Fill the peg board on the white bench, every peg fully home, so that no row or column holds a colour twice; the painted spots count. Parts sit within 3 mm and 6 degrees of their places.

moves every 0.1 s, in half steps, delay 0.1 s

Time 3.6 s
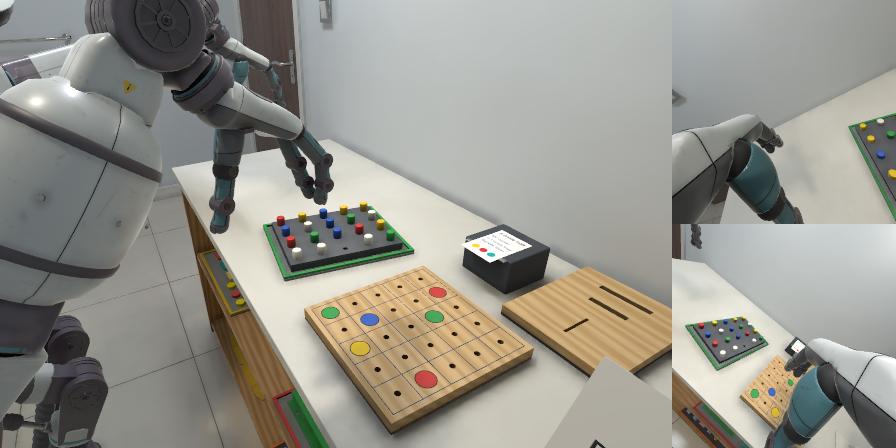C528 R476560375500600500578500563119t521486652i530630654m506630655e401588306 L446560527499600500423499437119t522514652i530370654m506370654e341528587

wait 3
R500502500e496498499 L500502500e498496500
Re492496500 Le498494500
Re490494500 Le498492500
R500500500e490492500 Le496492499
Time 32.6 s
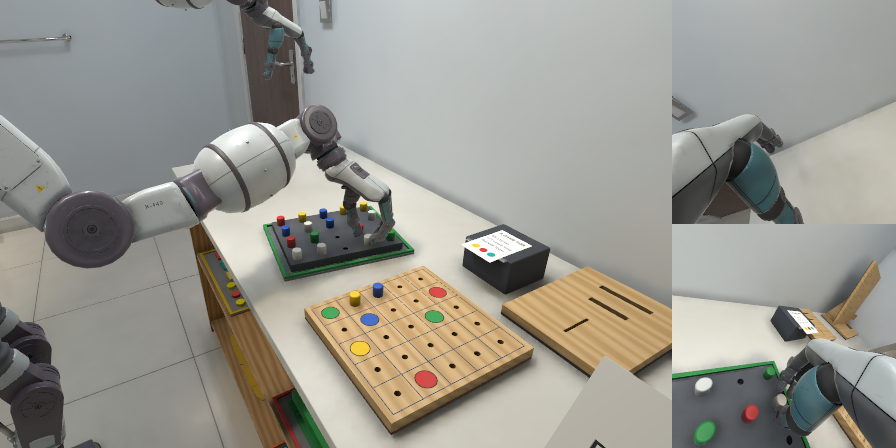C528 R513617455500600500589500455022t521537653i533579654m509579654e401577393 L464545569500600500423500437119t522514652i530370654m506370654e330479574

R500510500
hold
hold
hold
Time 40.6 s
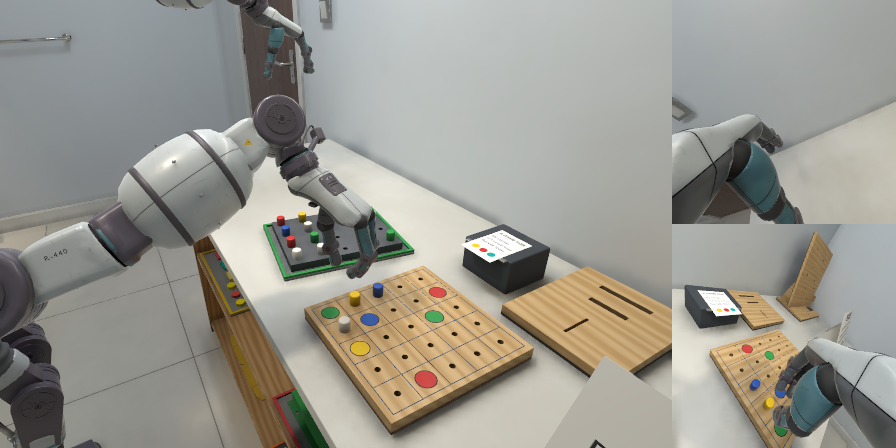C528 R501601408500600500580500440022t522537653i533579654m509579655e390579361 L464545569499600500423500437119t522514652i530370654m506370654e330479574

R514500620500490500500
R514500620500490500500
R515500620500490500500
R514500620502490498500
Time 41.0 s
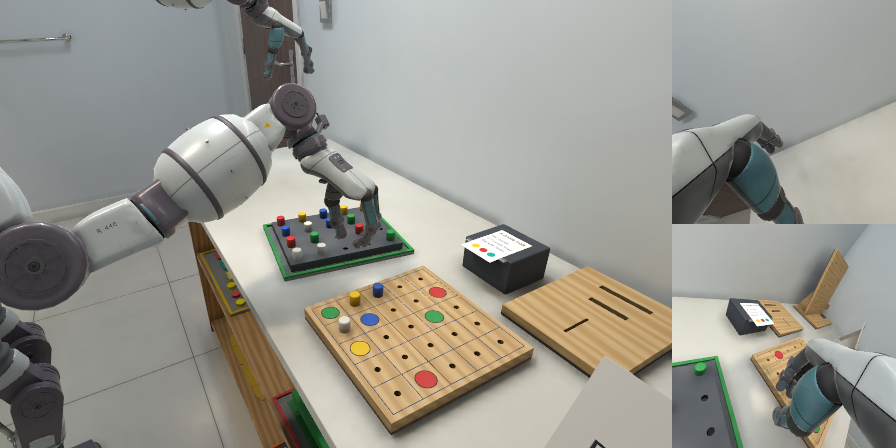C528 R504601432499600500584500446023t522537653i533579654m509579655e397578378 L464545569499600500423500437119t522514652i530370654m506370654e330479574

R514500618502492498500e528486578
R513504614502492500500e528484574
R515510603500490500500
R510524586500490500500
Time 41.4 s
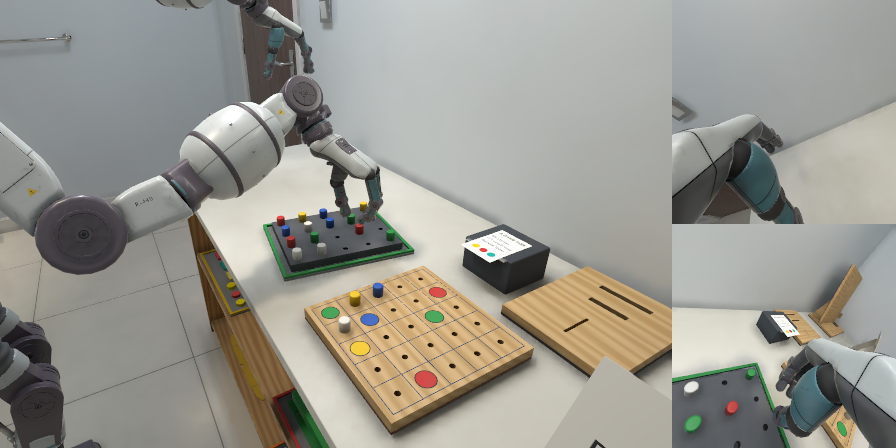C528 R507601456500600500587500451023t522537653i533579654m509579655e403575394 L464545569500600500423500437119t522514652i530370654m506370654e330479574

R507532564
R504536540502496500500
R502534518
R501528504
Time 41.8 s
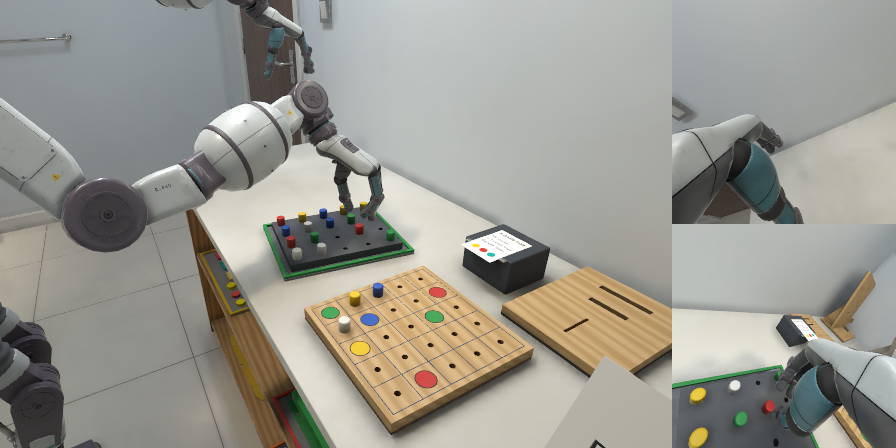C528 R508608468499600499589501455023t522537653i533579654m509579655e403575401 L464545569500600500423500437119t522514652i530370654m506370654e330479574

R500518500502500498500
R500510500
hold
hold
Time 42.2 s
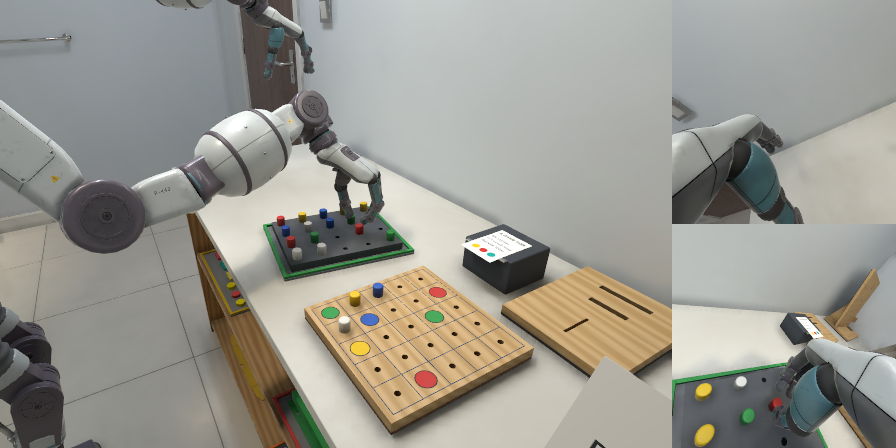C528 R508611468500600500589500455023t522537653i533579654m509579655e402575401 L464545568500600500423500437119t522514652i530370654m506370654e330479574

hold
R502518500
R502534500
R500540500
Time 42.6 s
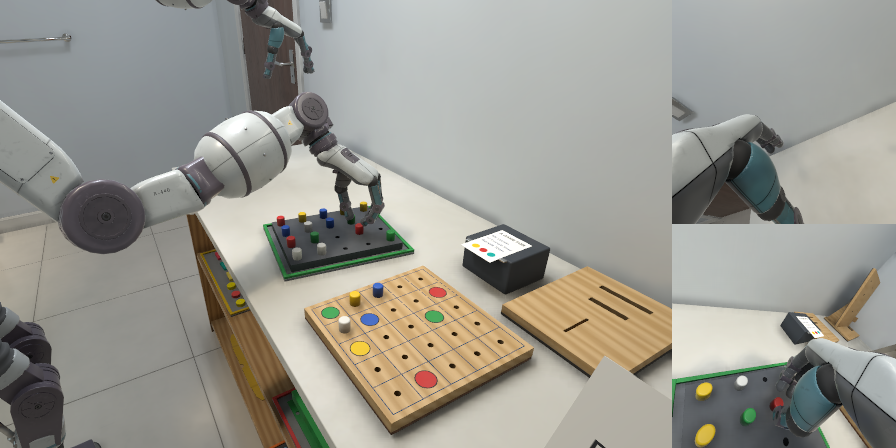C528 R509614468500600500589500455023t522537653i533579654m509579655e401576401 L464545569500600500423500437119t522514652i530370654m506370654e330479574

R500528500
R500518500
R500510500
R500504500
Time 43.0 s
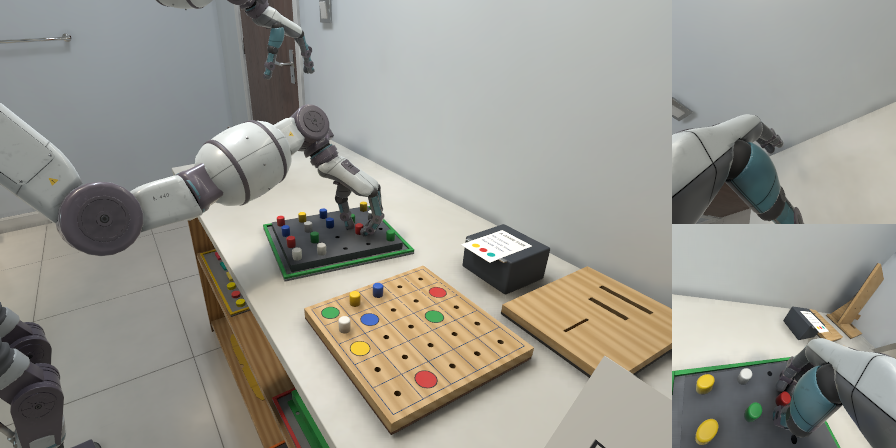C528 R509619468500600500589500455023t522537653i533579654m509579655e400576401 L464545569500600500423500437119t522514652i530370654m506370654e330479574

hold
hold
Rt500502500i500497500m500496499
Rt500504500i500496500m500494499
Ri500496500m500495500
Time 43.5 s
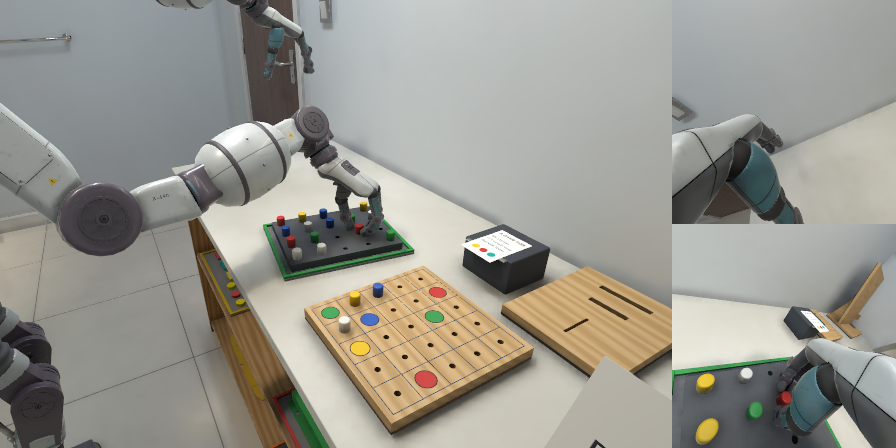C528 R509619468500600500589500455018t522538653i533577654m509576654e400577401 L464545569500600500423500437119t522514652i530370654m506370654e330479574

Rt500503500i500496500m500497500
Rt500503500i500496500m500501500
Rt500499500i500501500m500499500
Rt500508498i499497499m499494498
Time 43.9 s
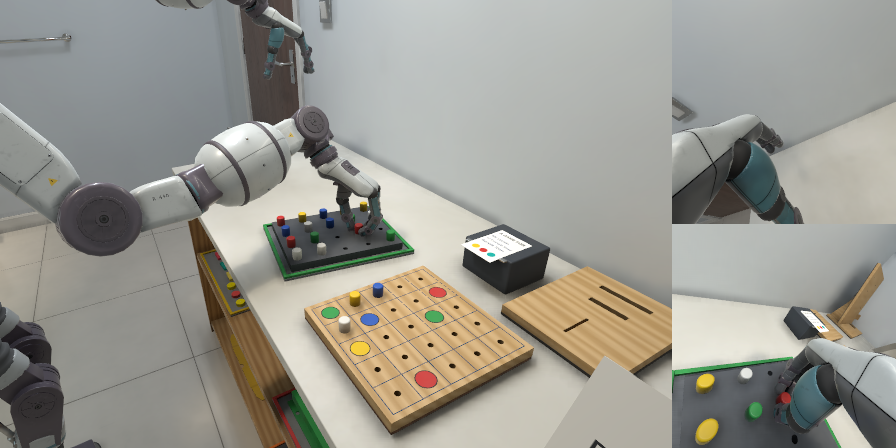C528 R509619468500600500589500455014t522540653i534574655m509575655e400577401 L464545569500600500423500437119t522514652i530370654m506370654e330479574

Rt501516495i499493497m499490496
R500494500t501515496m499493497
R500482500t501513496i499495498m500493497
R500466500
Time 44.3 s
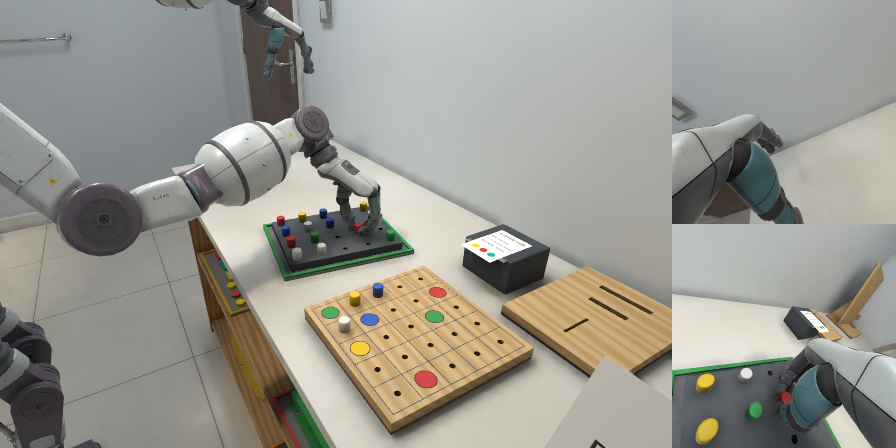C528 R509617468500600500589500455009t522543652i534572654m509573654e401576401 L464545569500600500423500437119t522514652i530370654m506370654e330479574

R500454500
R504444489t500511496e516488490
R509436474500504500500e521486483
R517442445500508502500
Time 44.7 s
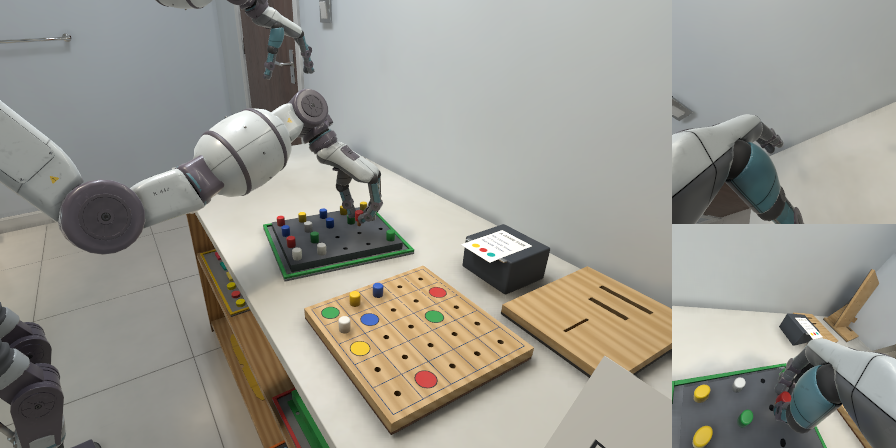C528 R509606466501600500589500454010t522543652i533573654m509573654e403575399 L464545569500600500423500437119t522514652i530370654m506370654e330479574

R525460415500510502500t500514495i499494498m499492496
R533478393500512500500t501517495i499493498m499491496
R534492387500514500500m499490496
R534498387498514500500t501518494i499492497
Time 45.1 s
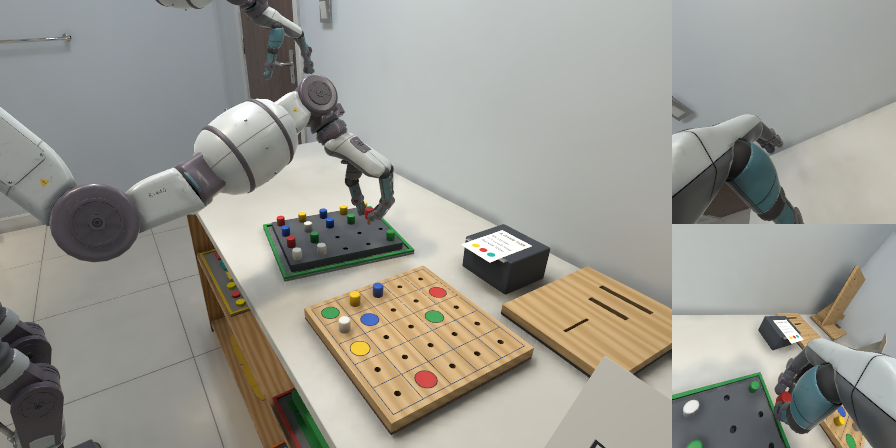C528 R515601447500600501585500447009t522543652i533572654m508573654e405574390 L464545568500600500423500437119t522514652i530370654m506370654e330479574

R536500386498512500500t500512497i499494499m500492497e508490441
R535502391500512500500t500511497i499495499e509488443
R530506398500514500500t500510497m500493497e506490450
R525508413500512500500t500509497i499496498
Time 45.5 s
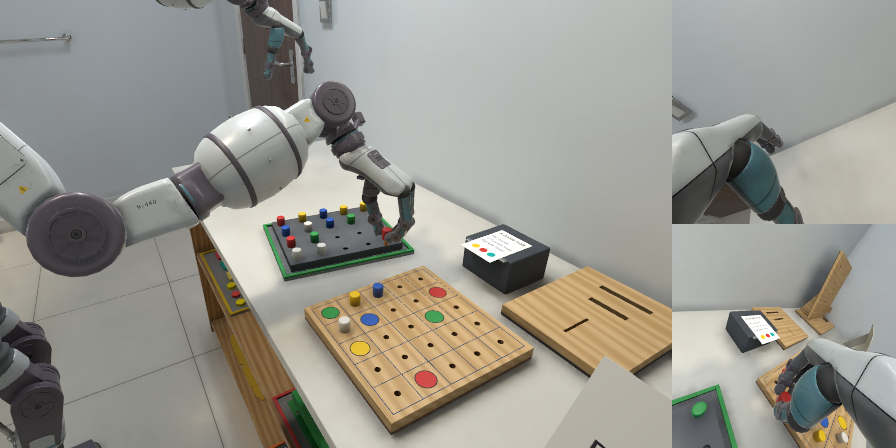C528 R522601425500600501580500440009t522543653i534572654m509573654e406572379 L464545569500600500423500437119t522514652i530370654m506370654e330479574

R522514428498510500500t499508498i499497499m500494498
R517520452t499507498i499498499m500495498
R510522471
R503522487
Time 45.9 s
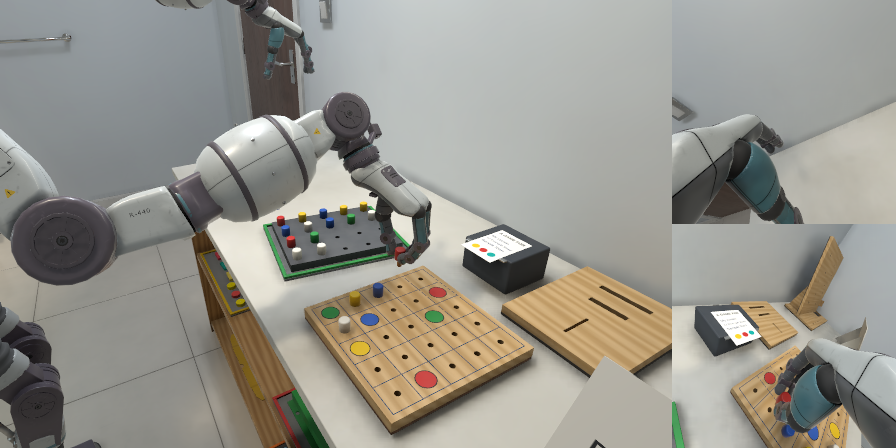C528 R526605414500600500577500436010t522542653i533572654m509573655e406571374 L464545569500600500423500437119t522514652i530370654m506370654e330479574

R499516496
R500508500
hold
Rt500509497m500494497
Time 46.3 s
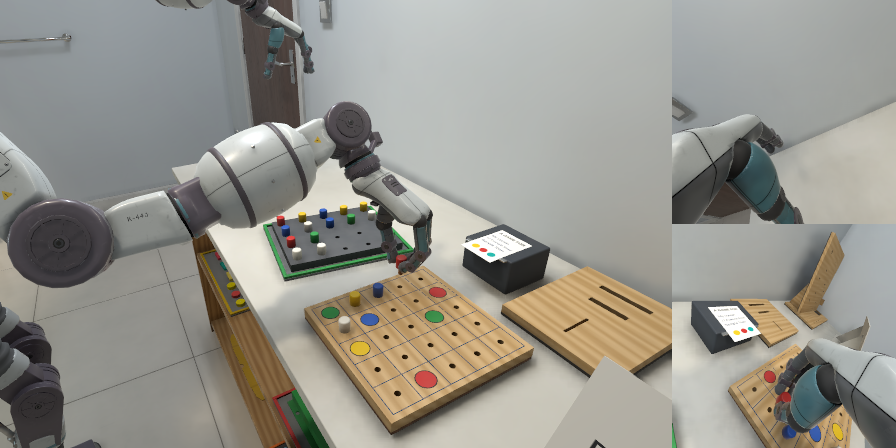C528 R526607413500600500577500436010t522542653i533572654m509573655e405572374 L464545569500600500423500437119t522514652i530370654m506370654e330479574

Ri499497499
hold
R500502500t500511497i499495499m500493497
R498516502t500512496i499495498m499492496
